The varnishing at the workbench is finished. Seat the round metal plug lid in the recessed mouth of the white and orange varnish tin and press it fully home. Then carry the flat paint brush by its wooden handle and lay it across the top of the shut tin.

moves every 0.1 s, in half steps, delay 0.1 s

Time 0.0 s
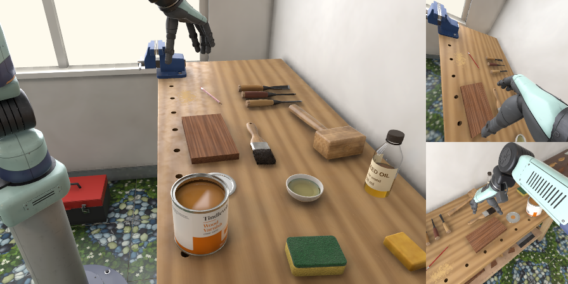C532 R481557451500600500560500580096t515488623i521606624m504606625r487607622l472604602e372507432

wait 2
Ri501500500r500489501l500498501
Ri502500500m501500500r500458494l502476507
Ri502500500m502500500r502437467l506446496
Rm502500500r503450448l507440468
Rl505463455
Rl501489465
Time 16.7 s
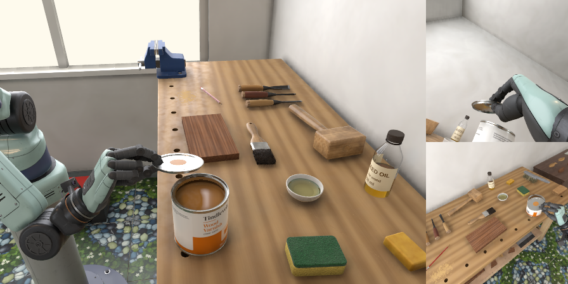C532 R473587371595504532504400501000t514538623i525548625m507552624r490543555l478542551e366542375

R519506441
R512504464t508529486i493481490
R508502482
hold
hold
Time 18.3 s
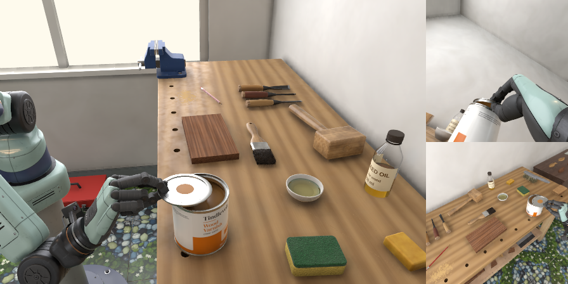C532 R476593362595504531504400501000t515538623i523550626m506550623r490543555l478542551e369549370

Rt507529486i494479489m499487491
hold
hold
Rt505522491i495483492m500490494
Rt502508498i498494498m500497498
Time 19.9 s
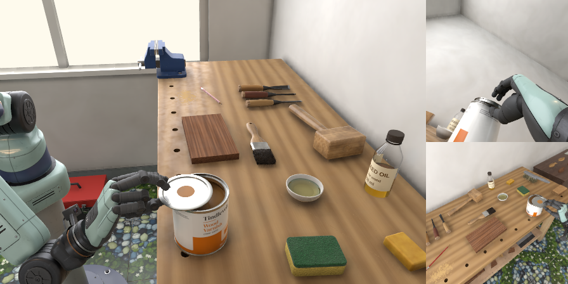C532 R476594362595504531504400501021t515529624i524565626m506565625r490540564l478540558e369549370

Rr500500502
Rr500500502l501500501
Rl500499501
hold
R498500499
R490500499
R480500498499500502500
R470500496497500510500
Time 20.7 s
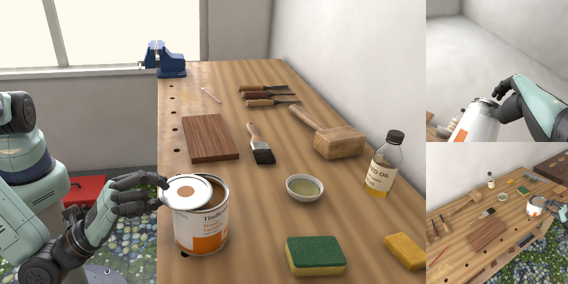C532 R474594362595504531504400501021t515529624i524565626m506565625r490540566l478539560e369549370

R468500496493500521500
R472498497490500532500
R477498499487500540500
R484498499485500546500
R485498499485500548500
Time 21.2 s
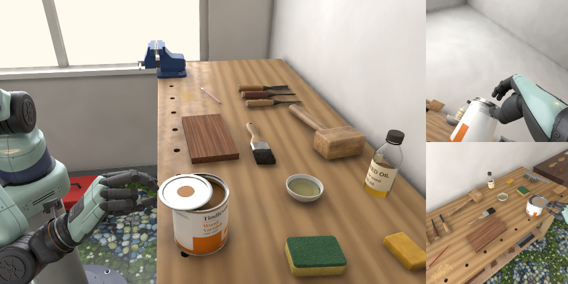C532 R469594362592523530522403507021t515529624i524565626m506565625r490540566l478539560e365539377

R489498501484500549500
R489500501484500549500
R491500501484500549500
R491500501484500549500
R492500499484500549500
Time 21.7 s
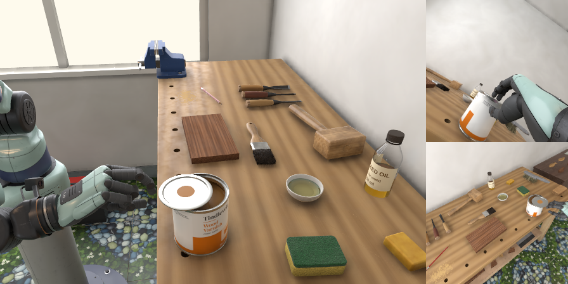C532 R467596362578557526554418518021t515529624i524565626m506565625r490540566l478539560e366526390

R492500499485500548500
R492502499485502541500
R492502499486502536500
R494502500
R496502499496500513500
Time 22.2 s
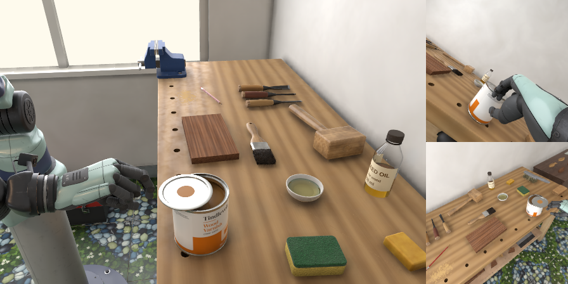C532 R465597361562576520572435524021t515529624i524565626m506565625r490540566l478539560e368519401

hold
hold
hold
hold
R506500502
R511500504e497502495
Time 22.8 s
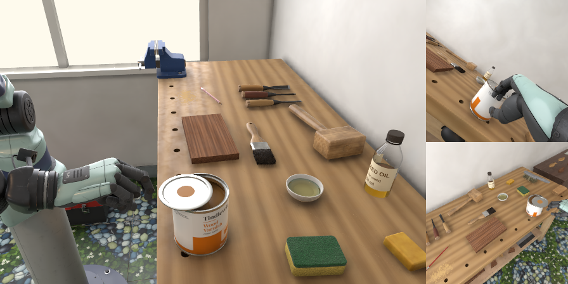C532 R465597361561577520573436524021t515529624i524565626m506565625r490540566l478539560e368518402

R522500505
R528500505
R534500505
R538500506
R534500505
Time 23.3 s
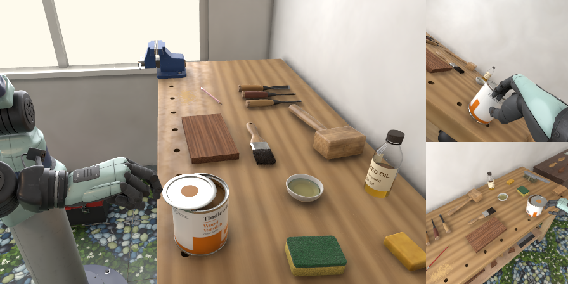C532 R470597362561577520573436524021t515529624i524565626m506565625r490540566l478539560e369519400

R526500504
R516500503
hold
hold
R502500501
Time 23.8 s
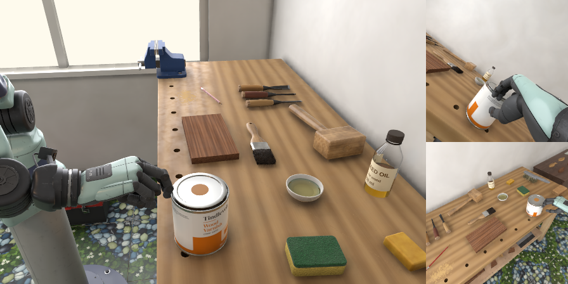C532 R473597363561577520573436524021t515529624i524565626m506564625r490540566l478539560e371520400

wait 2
R498490499499500502500
R497478501499500504500
R497466501495500515500
R497458501491500527500
R499454502488500538500
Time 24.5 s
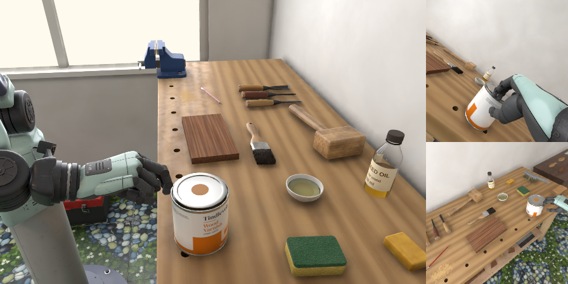C532 R473593363555582518578442526021t515529624i524565626m506565625r490540566l478539560e371518403

R504454501486500544500
R512458502485500546500
R521466500483500545500
R529474501483500545500
R535482501483500545500
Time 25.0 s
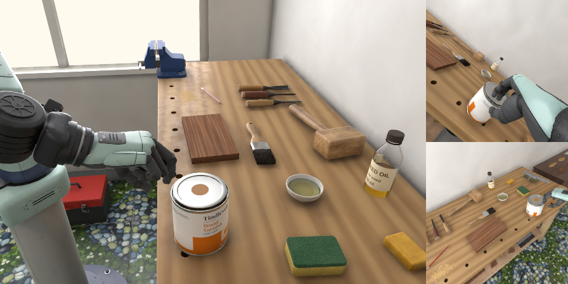C532 R474586363529595510590470530021t515529624i524565626m506565625r490540566l478539560e375514413

R539488502485502546500
R543494503485502546500
R546496502485500546500
R550496502483500545500
R556500501485500539500
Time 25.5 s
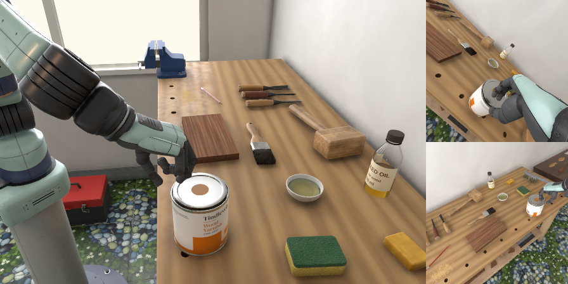C532 R481585363502600501595497532021t515529624i524565626m506565625r490540566l478539560e386516414

R562506503488502532500
R552516502
R535524501
R518524502499500504500
R508522501
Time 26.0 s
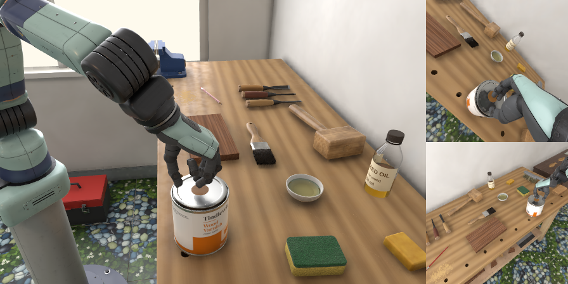C532 R489588363488599496594512531021t515529624i524565626m506565625r490540566l478539560e396521413

R504520501
R500520500
R500522500
R498526499
R498532499
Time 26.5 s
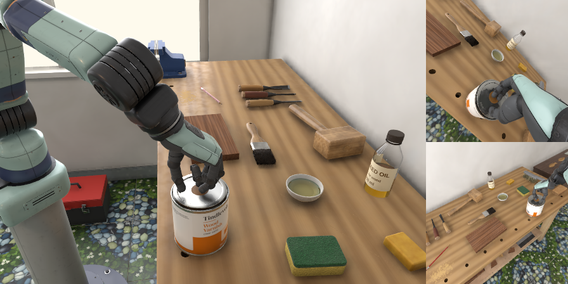C532 R490590364489599496594512531020t515529624i523563625m506565625r490540566l478539560e397522413

R497540497
R495546496i501503501
R493550496i501505502m500502501
R491550495i501507502
Ri501508503m500505503
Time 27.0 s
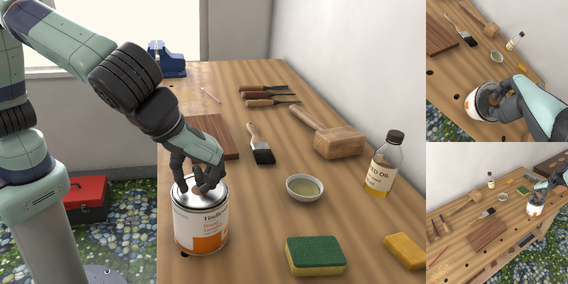C532 R491591364491600496595509531017t515529624i523559623m506561623r490540566l478539560e397522412

R489548494i501510504m500506503
Ri501511505m500507504
Ri502512505m501508504
Ri502513505m501509504
Ri502515505
Ri502516505m501510504
R491546495i502517504m501510504
R491522495i502518504m501511504
R493494496i502518504
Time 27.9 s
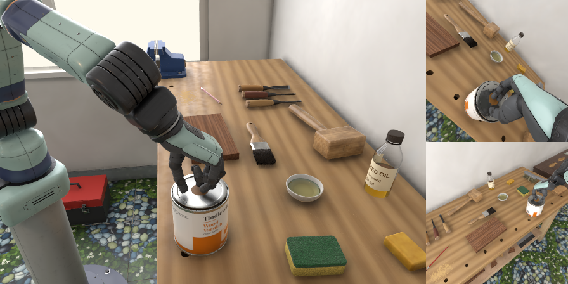C532 R490591364491600496595510531019t515529624i523561625m506564625r490540566l478539560e396522412

R494480498i502519504
R502472507i502518503m500509503
R512462533i502512501m500505501
R523458560i500496499m499496498
R536466591500502500500i499487498m499492498
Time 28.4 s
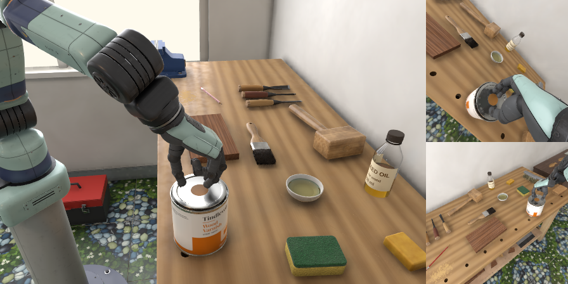C532 R491585368488599496594512531029t515529624i525575628m506570627r490540566l478539560e396521415

R545480615501504498500i498487498m500493498
R550492630501506498500i499492498
R552500637501508496500
R554504639500508494500
R554506639500510494500
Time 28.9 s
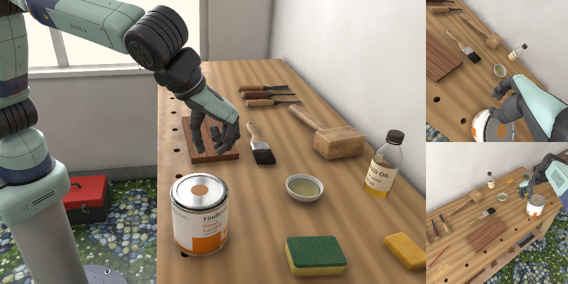C532 R501584392490599497596510527021t515529624i524564625m507565626r490540566l478539560e396517425

R554506639500510494500
R553506641502512494500
R553508641502512492500
R553508641502512492500
R553508641502510492500
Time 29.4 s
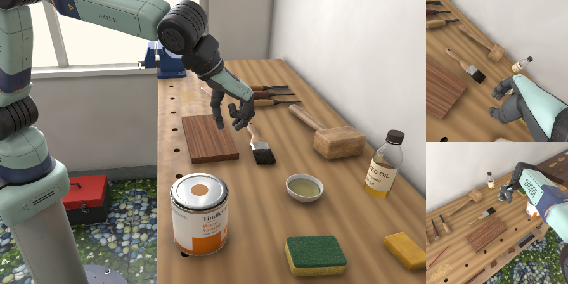C532 R511585419494600498598506520021t515529624i524564625m507565626r490540566l478539560e397515435

R554506639502510492500
R554508639502510494500e521506547
R554512639500510494500e526508548
R552524639500510494500
R551540634500510494500
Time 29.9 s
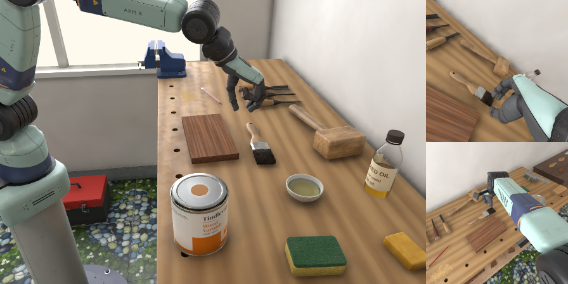C532 R520587442497600499599503514021t515529624i524564625m507565626r490540566l478539560e401516445

R548562625
R543580613
R537592594501502498500
R528592574
R521578553
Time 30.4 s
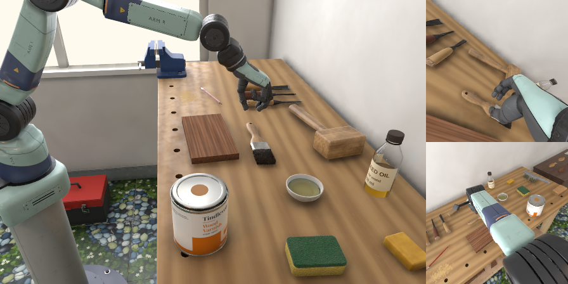C532 R528602464499600499599501510021t515529624i524565625m507565626r490540566l478539560e410521454

R514558536
R508534521
hold
hold
R500502500
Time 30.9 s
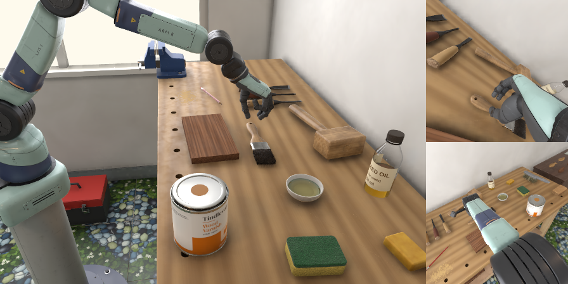C532 R530608467499600499599501510021t515529624i524565625m507565626r490540566l478539560e413524456

hold
hold
R500506500t500488500i500512500m500511500
R500514500
R500524500
R500532500
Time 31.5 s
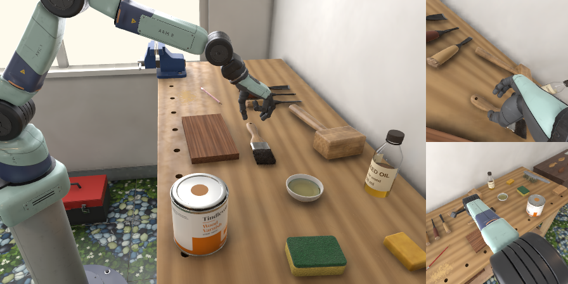C532 R530610467500600499599500510043t515518625i524576625m507576626r490540566l478539560e413524456

R500538500
R500540500
R500542500
R500540500
R500536500
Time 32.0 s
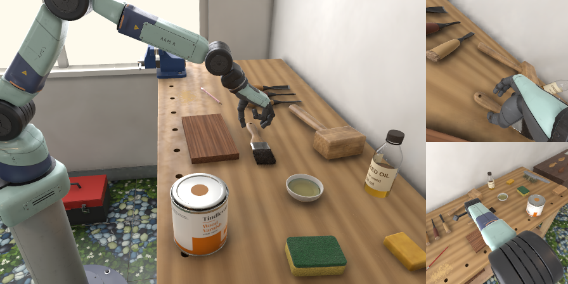C532 R530617467499600499599501510045t515517624i524576625m507576626r490540566l478539560e416526456

R500528500
R500518500
R500510500
hold
hold
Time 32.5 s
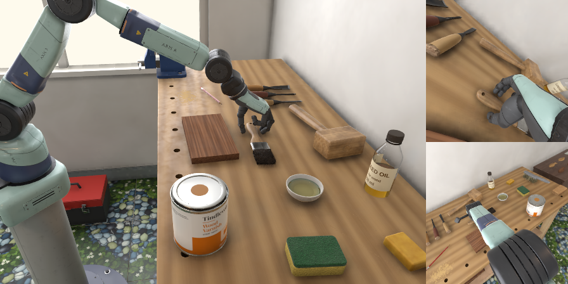C532 R530621467500600499599500510045t515517624i524576625m507576626r490540566l478539560e417527456

hold
Rt500506500i500495500m500494500
hold
Rt500506500i500495500m500494500
Rt500505500i500495500m500494500
Rt500504500i500495500m500494500
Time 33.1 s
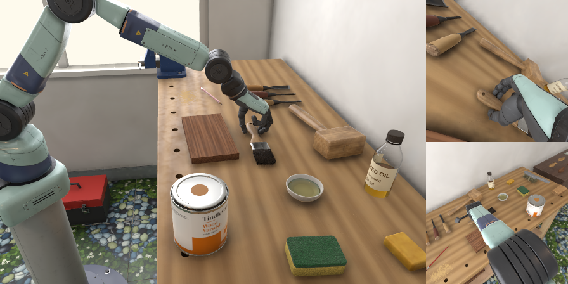C532 R530621467500600499599500510031t515524625i524570625m507569626r490540566l478539560e417527456

Rt500504500i500495500m500494500
Rt500505500i500495500m500494500
Rt500500499i500495500m500499500
Rt501514496i499494498m499494497r500500499l501500499
Rt503528491i498489496m499488494r500500497l501500497
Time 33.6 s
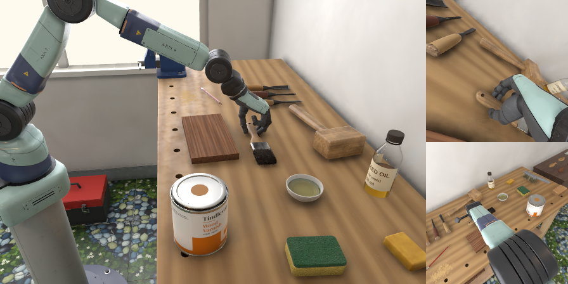C532 R530621467500600499599500510024t515525624i524565626m507564626r490540566l479539560e417527456

Rt504538485i497484494m499483492
Rt504536485r500500497l501500497
Rt504536485i498482494m499482492r500500497l501500497
Rr500500497
Rr500500497l500500498
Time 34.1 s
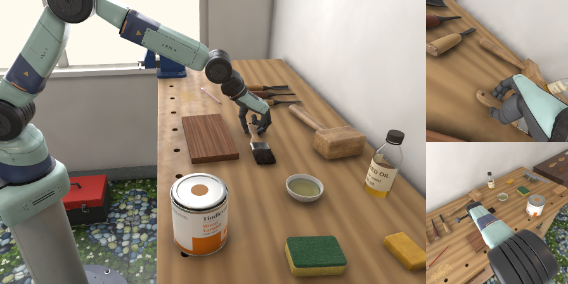C532 R530621467500600499599501510021t515528624i524565625m507564625r490540561l479539555e417527456

Rr500500497l500500498
hold
hold
R500490500r499501498l500501499
R500478500
R499454496
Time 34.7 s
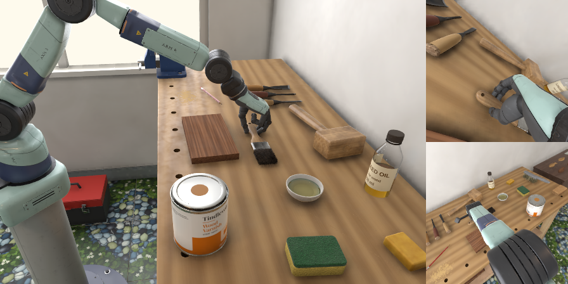C532 R530620467499600499599501510021t515528624i525565625m507564625r490540557l479540552e417526456

R497430491r500502499l500501499
R489404475
R482384458
R472378438
R465378421
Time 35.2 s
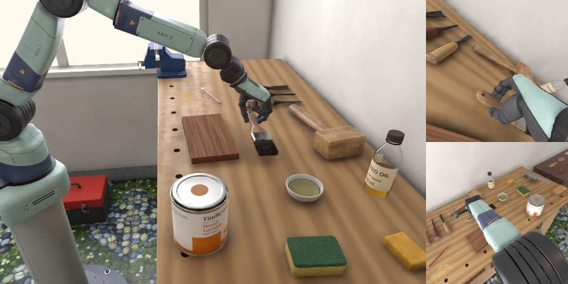C532 R528606464500600500599500510021t515528624i525565625m507564626r490542556l478541551e410521454

R458384409
R456390402
R453400392
R449412385
R445430377
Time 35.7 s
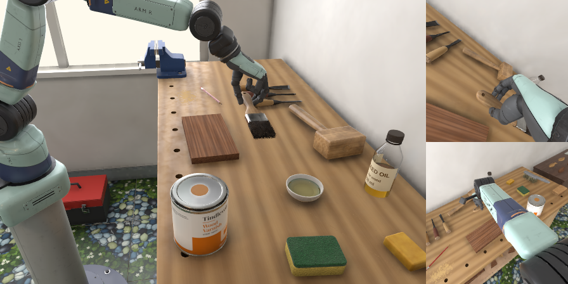C532 R519583444500600500599500510021t515528624i525565625m507564626r490542556l478541551e399514446

R441450370t506536484r500501499l500501500
R439472365
R436488359
R437498358
R437502358
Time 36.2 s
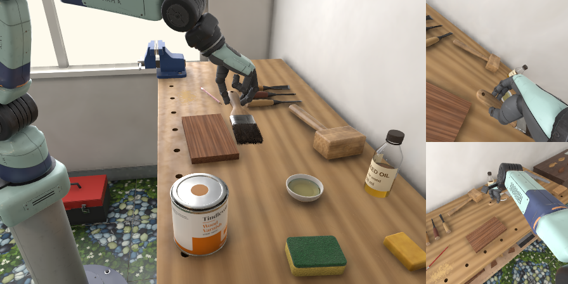C532 R509577421500600500599500510021t516528624i525565625m507564626r490543556l478542551e390511439

R437506358
R437506358
R436508359
R439514365
R448526382
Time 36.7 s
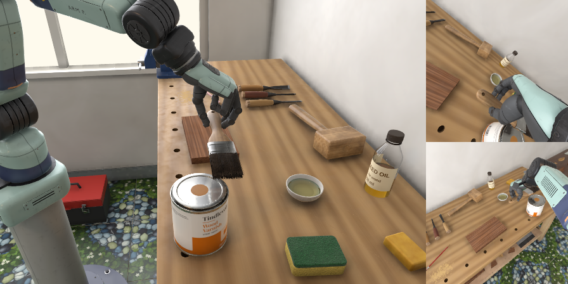C532 R497578392500600500599500511021t516528624i525565625m507564626r490543556l478542551e387511432

R458536404
R472540436
R485536463
R492526485
hold
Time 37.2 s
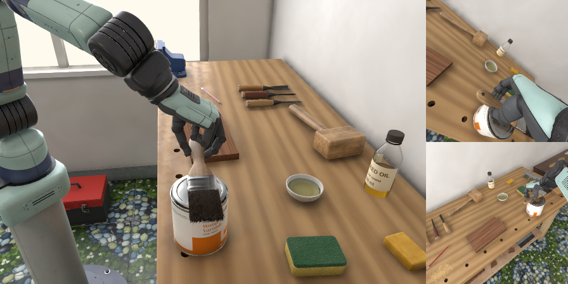C532 R491584380500600500599500511021t516528624i525565625m507564626r490543556l478542551e388513427

hold
hold
hold
R500504500
R500510500
R500518500
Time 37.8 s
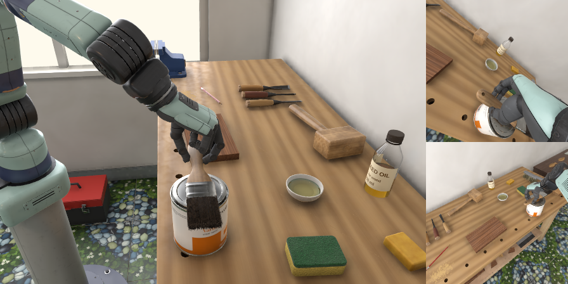C532 R491586379500600500599501510021t516528624i525565625m507564626r490543556l478542551e388513427

R500524500
R500524500t504535485e499502489
R500522500
hold
hold
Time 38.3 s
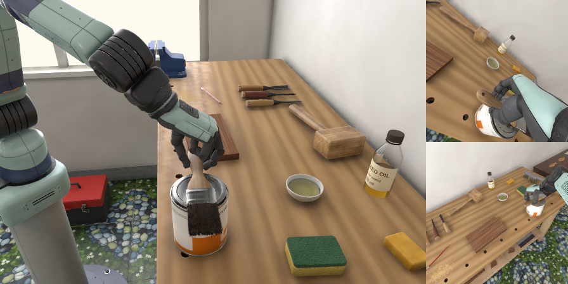C532 R491590379499600500599501510021t516528624i525565625m507564626r490543556l478542551e388513425

hold
hold
Rt503527490i497486495m498486494
Rt501510498i499495499m499495499
Rt500499500i500501500m500501500
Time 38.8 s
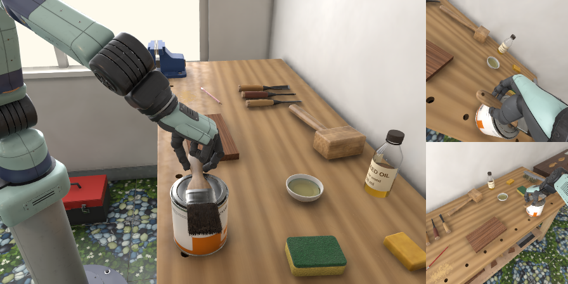C532 R491590379500600499599501510022t515528624i524566625m506564626r490543556l478542551e388513425

Rt500497500i501503500m501503500
Rt500496500i501505500m501505500
Rt500489499i500512499m500513499r500498504l501498502
Rt500491500i499508500m500510500l500499503
Rt500495500m499506500r500498507l501498505
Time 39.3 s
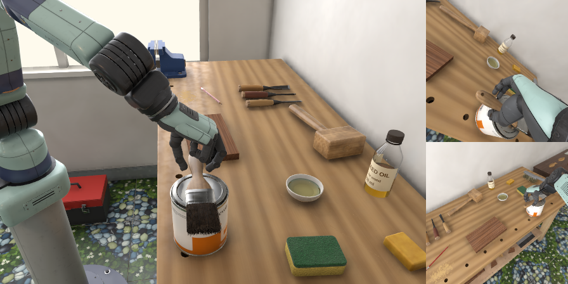C532 R491590379500600499599501510045t515517624i524577625m507577626r490541559l478540553e388513425

Rr500500504
Rt500501500i500499500r500500502l500500502
Rr500500502l500500502
hold
Rr500500502l500500502
Rr500500502l500500502
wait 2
